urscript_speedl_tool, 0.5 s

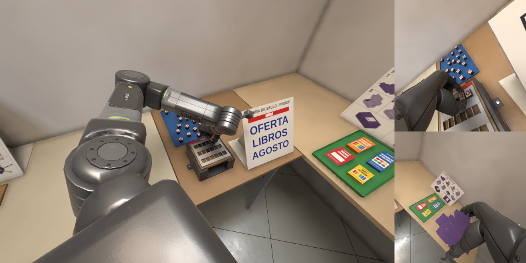R 566 -22 83, 0 100 0, 79 0 61, 96, tips 15 -12 123, 21 106 124, 4 106 125, -13 107 122, -28 104 102. L 63 526 454, 1 100 -1, 44 -1 -90, 5, tips 15 -32 124, 17 -60 125, 6 -45 62, -10 -43 56, -22 -42 51. Base. Head 52 47. Camera 624, 0 73 69, 100 0 0

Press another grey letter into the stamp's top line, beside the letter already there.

speedl(in_tool([0.003, 0.004, 0.001, 0.00, 0.00, 0.00]), a=5) # right
rq_move(0) # right
set_thumb([0.000, 0.000, 0.000]) # right
set_index([0.000, 0.000, 0.000]) # right
set_middle([0.000, 0.000, 0.000]) # right
set_ring([0.000, 0.000, 0.000]) # right
set_little([0.000, 0.000, 0.000]) # right
speedl(in_tool([0.002, -0.002, -0.017, 0.00, 0.00, 0.00]), a=5) # left
rq_move(226) # left
set_thumb([-0.001, 0.018, 0.004]) # left
set_index([-0.004, -0.020, 0.005]) # left
set_middle([0.000, 0.000, 0.000]) # left
set_ring([0.000, 0.000, 0.000]) # left
set_little([0.000, 0.000, 0.000]) # left
set_base([0.000, 0.000, 0.000])
set_head([0.00, 0.00])
